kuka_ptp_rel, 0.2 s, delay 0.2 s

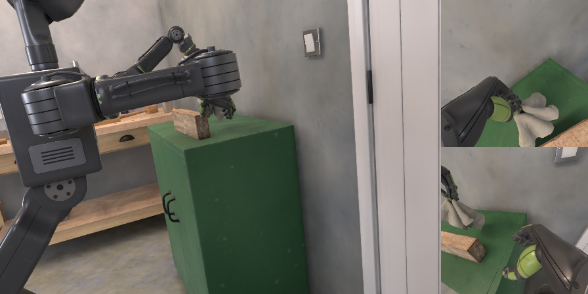R joints 93 15 -92 103 -132 50 -63, 485 163 1014, -4 70 -71, 100 5 0, 65, tips 15 7 124, 21 86 126, 4 87 126, -13 86 121, -27 88 109. L joints 87 57 -50 74 69 -89 9, 577 430 1111, 1 0 -100, -100 2 -1, 0, tips 17 -40 124, 22 -52 126, 4 -48 124, -12 -47 122, -28 -89 109. Torso joints 377. Camera 111 -957 1172, 31 92 -23, 93 -35 -14

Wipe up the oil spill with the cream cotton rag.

R: PTP_REL {A1 3.06, A2 6.47, A3 -0.15, A4 3.36, A5 5.78, A6 0.63, A7 -5.45}
R: GRIP(65.0)
L: PTP_REL {A1 -4.70, A2 0.52, A3 -2.59, A4 1.02, A5 -1.15, A6 6.52, A7 3.05}
SET_torso({t1 2.1})
